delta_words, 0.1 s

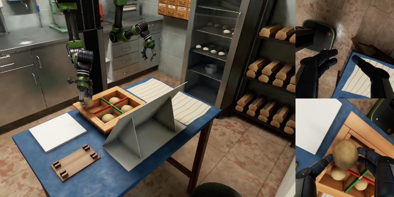R -312 622 922, 0 100 3, 10 -3 99, 52, tips 0 -34 145, 12 35 146, -12 35 146. L 27 602 1515, 0 100 0, 87 0 -50, 32, tips 0 25 146, 12 -24 146, -12 -24 146. Base. Camera 731, 2 54 84, 100 -3 0

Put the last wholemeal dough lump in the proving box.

R right 40 down 26 away 26 ccw 1 close 15t500509499i500492499m500492499 L right 0 tipaway 0 close 1t500500500i500500501m500500501 B500500500
